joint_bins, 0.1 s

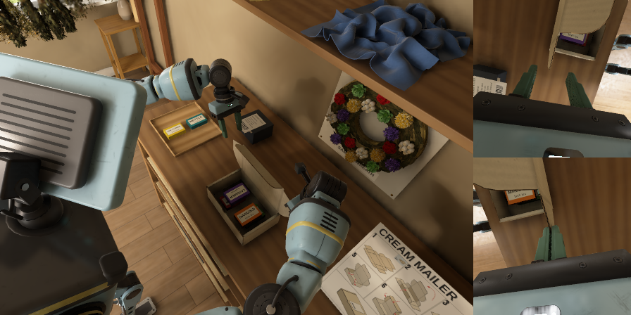R joints 125 28 -102 60 116 -77 -60, 645 -177 190, 3 32 -95, 100 -2 3, 2. L joints 117 23 -75 56 98 -94 -55, 645 157 237, 1 -31 -95, -100 0 -1, 50. Torso joints 427. Base. Camera 251 -404 946, 37 50 -78, 82 -57 3

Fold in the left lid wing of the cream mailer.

128 128 128 128 128 128 128 0 128 128 128 128 128 128 128 116 128 128 128 128
